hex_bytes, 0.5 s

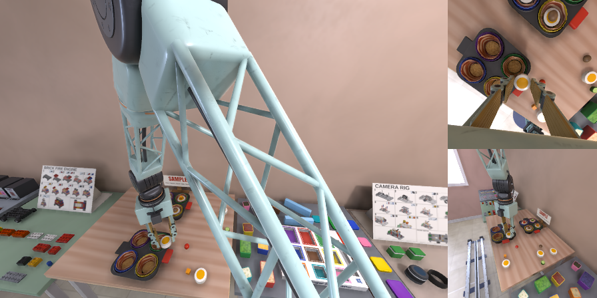R -261 650 426, 1 100 1, 92 -2 40, 49. Base. Camera 1597, 0 44 90, 100 0 0

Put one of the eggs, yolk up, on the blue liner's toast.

834280766800800800BC4800800800
